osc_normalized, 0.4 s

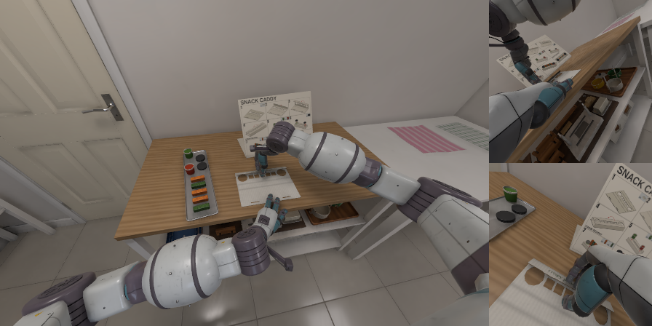R 717 -247 836, -15 7 -99, 98 -9 -16, 27, tips 21 33 153, 30 84 155, 6 78 153. L 473 -186 763, 17 -12 -98, -81 55 -21, 35, tips 73 -128 92, 37 -178 119, 6 -189 126. Camera 216 -22 1389, 70 -20 -68, -27 -96 0

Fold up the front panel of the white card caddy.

[0.207, -0.037, 0.047, 0.007, 0.127, 0.000, 0.30, -0.001, -0.011, 0.000, -0.001, -0.016, 0.002, 0.000, 0.019, 0.007, 0.000, 0.000, 0.000, 0.000, 0.000, 0.000, 0.66, 0.000, 0.000, 0.000, 0.000, 0.000, 0.000, 0.003, -0.008, -0.007]
